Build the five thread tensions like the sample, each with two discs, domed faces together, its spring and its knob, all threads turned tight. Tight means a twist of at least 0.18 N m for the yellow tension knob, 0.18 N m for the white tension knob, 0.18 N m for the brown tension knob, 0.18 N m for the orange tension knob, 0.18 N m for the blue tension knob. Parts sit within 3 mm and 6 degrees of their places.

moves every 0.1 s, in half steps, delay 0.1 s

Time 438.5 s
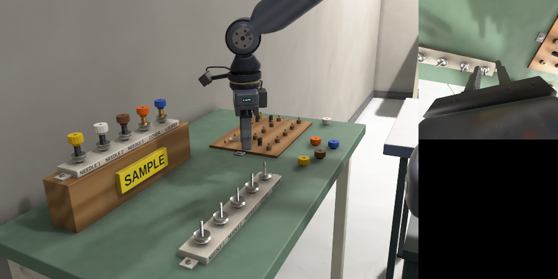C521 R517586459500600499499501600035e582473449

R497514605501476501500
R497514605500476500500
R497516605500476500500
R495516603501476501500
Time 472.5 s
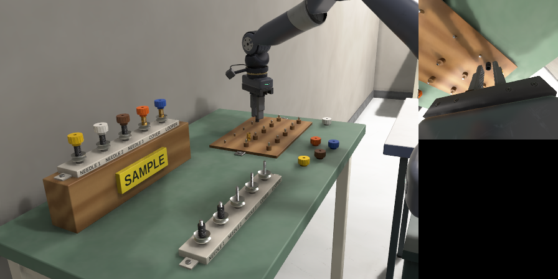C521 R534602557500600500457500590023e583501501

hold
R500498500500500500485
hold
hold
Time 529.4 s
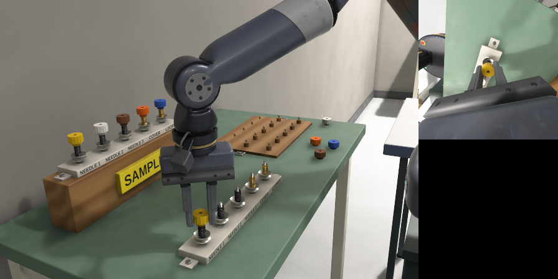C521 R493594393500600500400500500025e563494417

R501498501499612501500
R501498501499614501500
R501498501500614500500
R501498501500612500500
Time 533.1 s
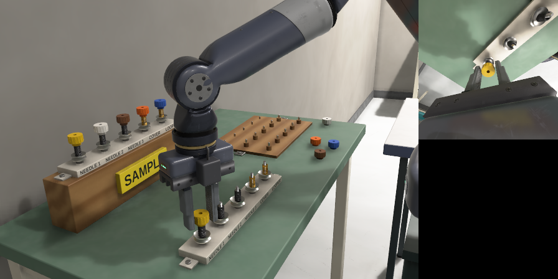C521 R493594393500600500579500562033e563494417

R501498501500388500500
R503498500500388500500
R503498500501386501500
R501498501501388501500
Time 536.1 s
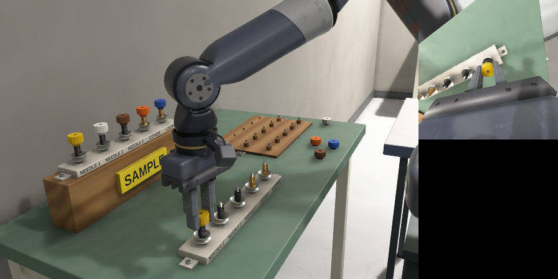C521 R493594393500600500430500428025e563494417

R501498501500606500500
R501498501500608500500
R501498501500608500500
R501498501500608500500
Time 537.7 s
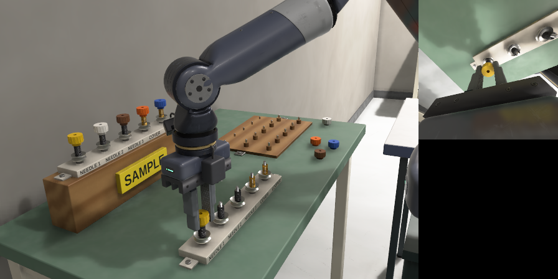C521 R493594393501600500574500567025e563494417

R501498501499610501500
R501498501499608501500
R501498501500608500500
R501498501500610500500
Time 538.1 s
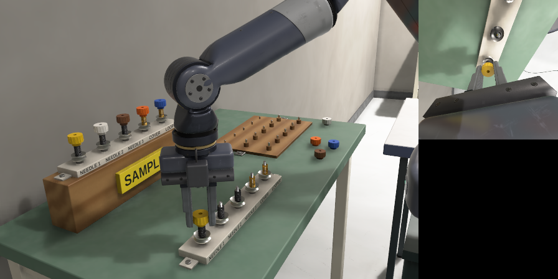C521 R493594393500600500600500493025e563494417

R501498501500610500500
R501498501500604500490
R501498501501566501490
R501498501500524500500
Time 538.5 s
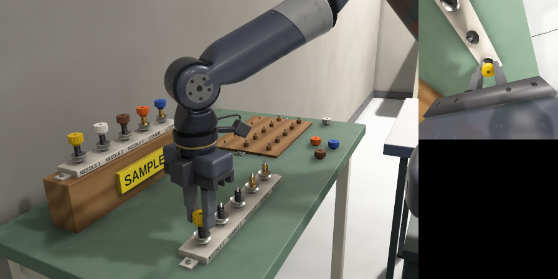C521 R493594393500600500569500427026e563494417

hold
hold
R501498501499502501504
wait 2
R501498501500506500500
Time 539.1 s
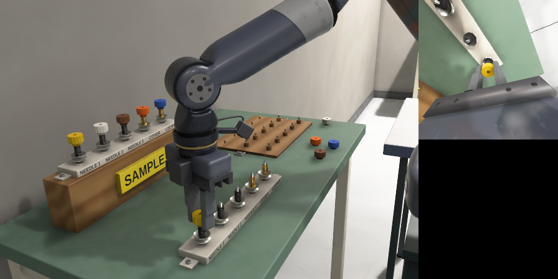C521 R493594393500600500566500425025e563494417

R501498501500508500500
R501498501500508500500
hold
hold
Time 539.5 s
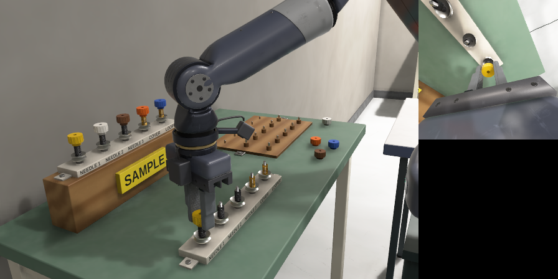C521 R493594393500600500563500423025e563494417

R501498501500502500510
R501498501500502500508
hold
hold
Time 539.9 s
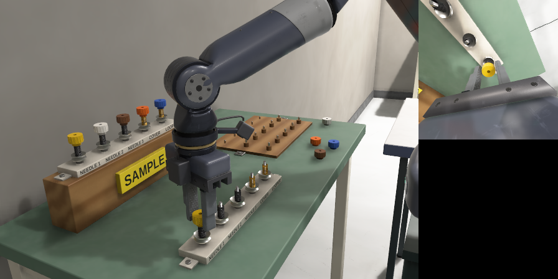C521 R493594393500600500563500422033e563494417

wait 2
R503482500
R501460501499496501500
R504434507500482503500
R513420518501464501500
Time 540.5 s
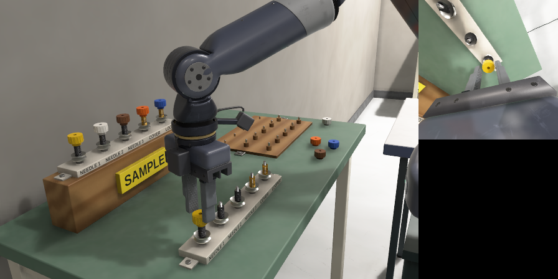C521 R493589393500600499565500424033e564492418

R528422540500456500500
R543436566500456500500
R553464584501454499500
R559492595501454499500
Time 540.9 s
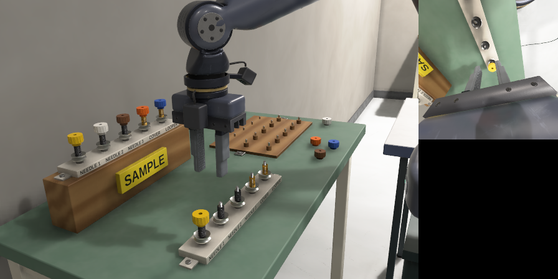C521 R499574404499600500585501448033e573482424

R560510596501456499500
R560512596500454500500
R560512593500454500500
R560512596501456499500
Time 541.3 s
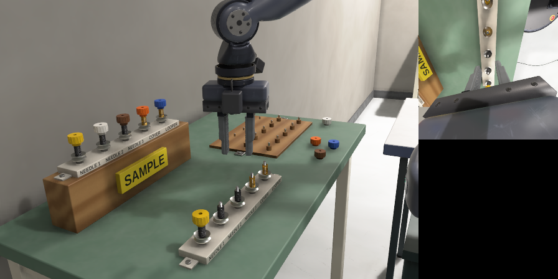C521 R512576424500600499598500479033e582473433

R562514598501454499500
R560514596500454500500
R560514593500454500500
R560514596501454499500
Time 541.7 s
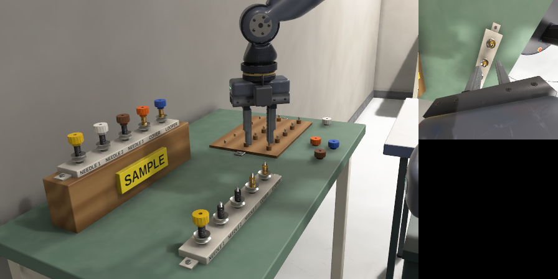C521 R524579445500600499599500513033e590468442

R560512596503454500500
R560512596503454500500
R560514596501454499500
R560516596501456499500
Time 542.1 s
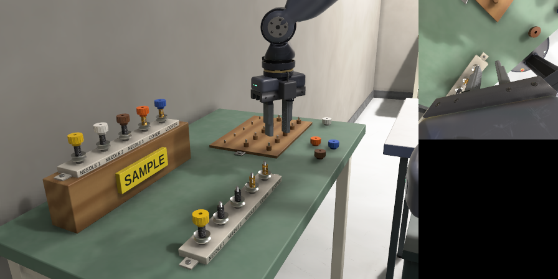C521 R537582465500600500589500545033e596465449

R560514596500456500500
R560512596500454500500
R560512596501454499500
R560514593501454499500
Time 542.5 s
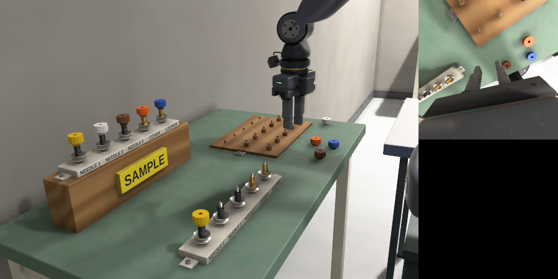C521 R549585486500600499570501572033e600464458

R560514596503454500500
R559514595503454500500
R559514595501454499500
R559514595501454499500
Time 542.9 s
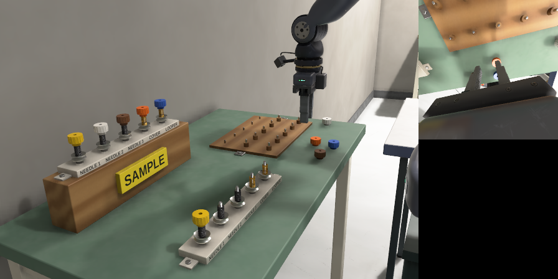C521 R562588506500600500541500591033e603466467

R557514596501454499500
R559514595501454499500
R559514595501454499500
R557514593500456500500
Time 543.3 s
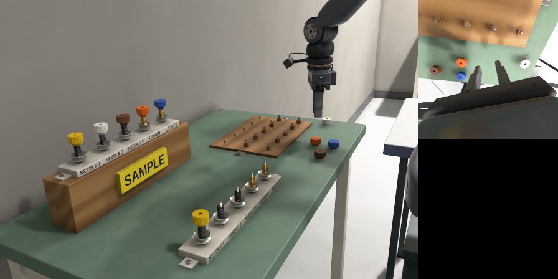C521 R575592527500600499508501600033e606469479

R553516586500456500500
R547520575503456500500
R534520554503464500500
R519518532501476499500
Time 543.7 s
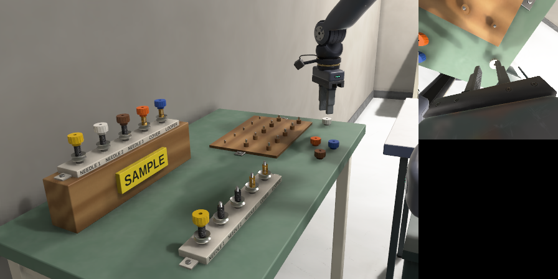C521 R586596544500600500476500597033e610475491

R507512513
hold
R501498499
hold
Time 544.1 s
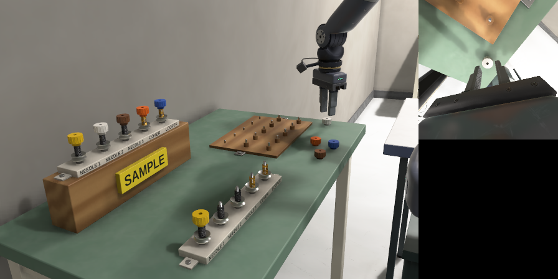C521 R587598547500600500469500595033e610477494

hold
hold
R500500497
R498500496
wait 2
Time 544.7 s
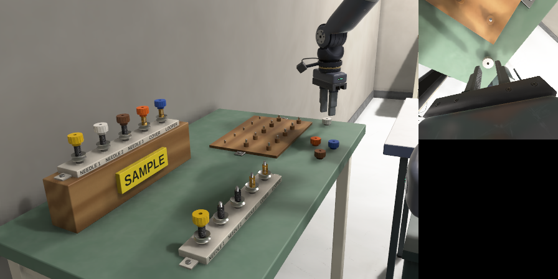C521 R587598547501600500470500595033e610477494

hold
R501530499
R501558499
R500550500
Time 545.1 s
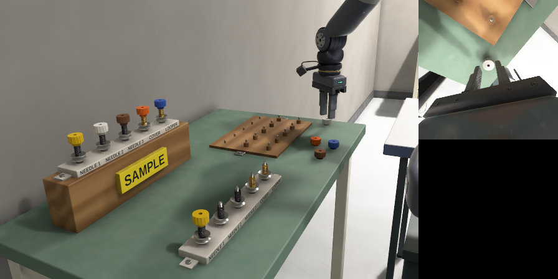C521 R587602547501600500470500595033e610478495

R500524500
hold
hold
R501502499500500500486
hold
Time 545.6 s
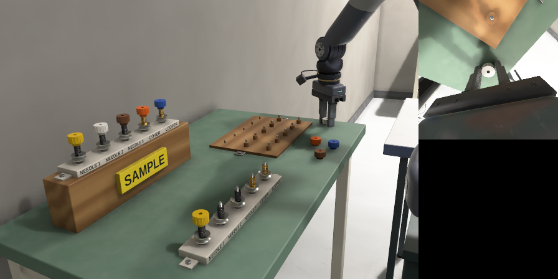C521 R587607547500600500470500595033e608482499

hold
hold
hold
R500502500500500500493
R500502500500500500504
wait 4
R500494500
R498484496500496500500
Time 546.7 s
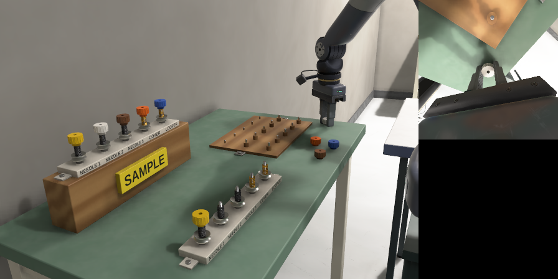C521 R587607547500600500470500595025e608482499

R485464475501476501500
R471452450500458500500
R456460425500448500500
R446476409500446500500
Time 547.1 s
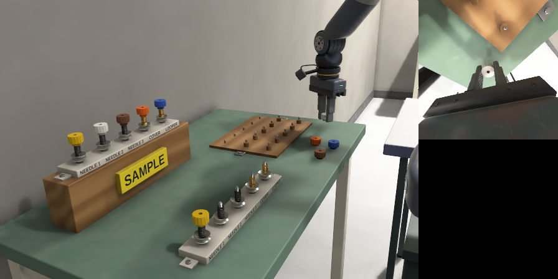C521 R584600542500600500455500589025e608477493

R443486404500448500500
R443488407500448500500
R441488405499446501500
R443490404499448501500
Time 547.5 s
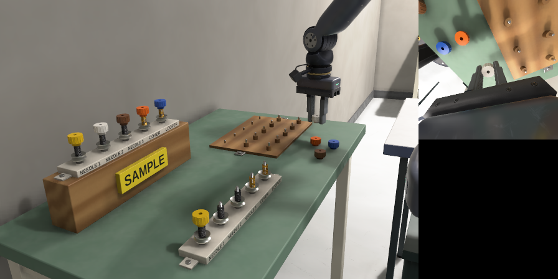C521 R571596522501600501423500564025e603471480

R443490404500448500500
R443490407500448500500
R441490405497446500500
R441490405497446500500
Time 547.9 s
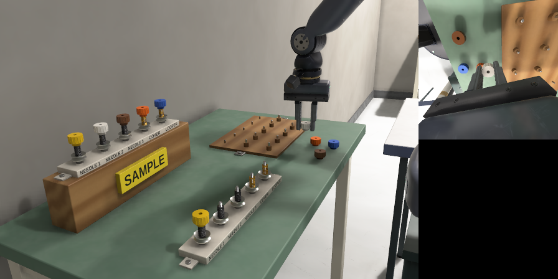C521 R559594501500600501404500529025e599468469

R441490405499448501500
R443490404499448501500
R441488405499448501500
R441488405499446501500
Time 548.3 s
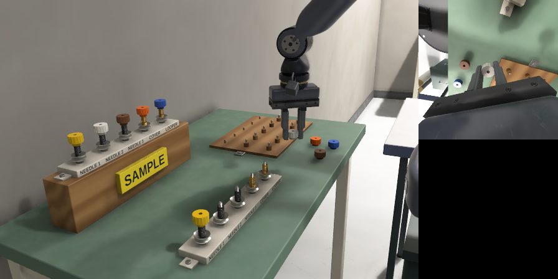C521 R546592481500600501400500490025e594467459

R443490407500448500500
R441490405500448500500
R441490405497448500500
R443490407497446500500
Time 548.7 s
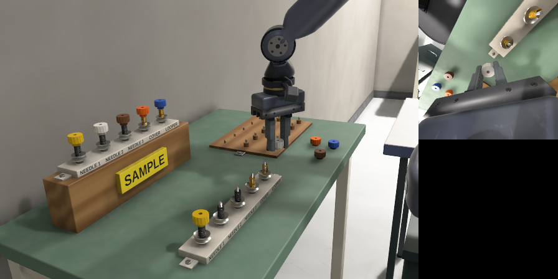C521 R534590460500600501412501452025e589468449

R443490407499448501500
R441490405499448501500
R443488407500448500500
R443488407500446500500
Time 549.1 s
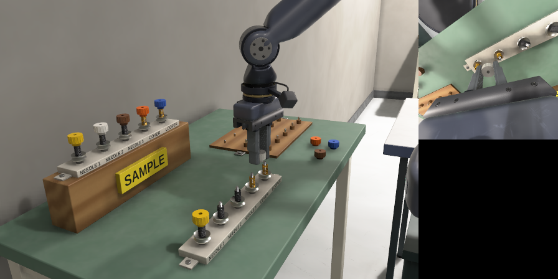C521 R521588439500600500438500422025e583472440

R444490408499448501500
R444494405499448501500
R449502415499448501500
R456510427500450500500
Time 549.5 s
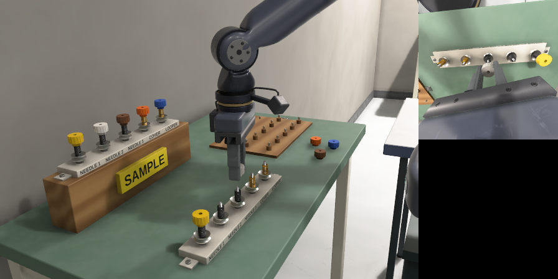C521 R508586419500600501473501404025e576478431

R471518453500462500500
R485522475499474501500
R497514492499486501500
hold
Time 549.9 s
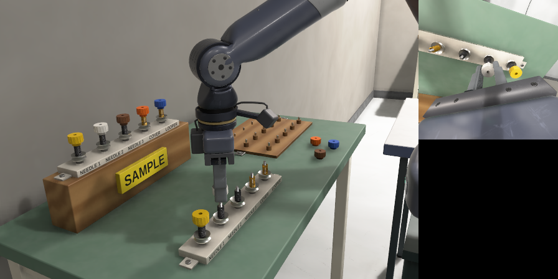C521 R501590407500600501503501400025e570484425

hold
R501500501
hold
R501502501
